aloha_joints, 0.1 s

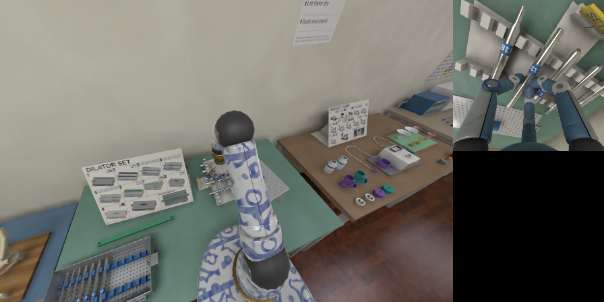R joints -1 37 -5 108 5 35 -8, 510 -23 51, 1 0 -100, 100 1 1, 7, tips 0 -17 147, 6 6 144, -7 6 144. Torso joints 580. Base. Camera 17 123 768, 67 -25 -70, -34 -94 0
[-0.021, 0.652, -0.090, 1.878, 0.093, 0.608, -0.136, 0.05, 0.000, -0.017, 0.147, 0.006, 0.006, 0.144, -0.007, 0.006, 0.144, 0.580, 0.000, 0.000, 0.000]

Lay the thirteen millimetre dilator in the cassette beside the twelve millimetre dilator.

[-0.050, 0.559, -0.087, 1.895, 0.074, 0.692, -0.134, 0.00, 0.000, 0.002, 0.138, -0.007, -0.004, 0.135, 0.005, -0.003, 0.136, 0.580, 0.000, 0.000, 0.000]
